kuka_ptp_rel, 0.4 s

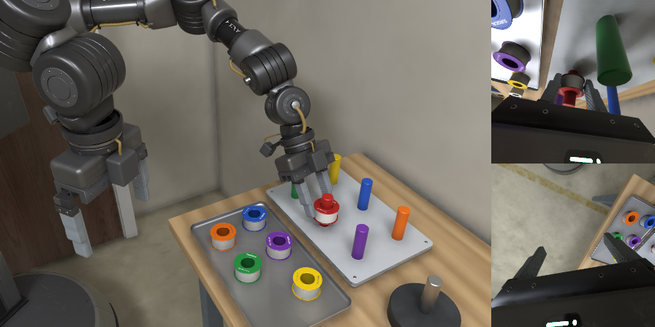R joints 137 -7 -144 86 -31 50 -172, 557 -46 958, 0 0 -100, 0 100 0, 110. L joints 99 32 -122 68 -37 8 109, 747 303 782, 47 -21 -86, 42 91 0, 44. Torso joints 581. Camera 916 -373 1366, -36 73 -58, 90 44 0

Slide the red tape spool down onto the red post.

R: PTP_REL {A1 -0.03, A2 -0.04, A3 -0.03, A4 -0.09, A5 0.00, A6 0.06, A7 -0.02}
L: PTP_REL {A1 -1.13, A2 -0.61, A3 -1.94, A4 -0.61, A5 2.62, A6 -0.04, A7 0.67}
L: GRIP(41.3)
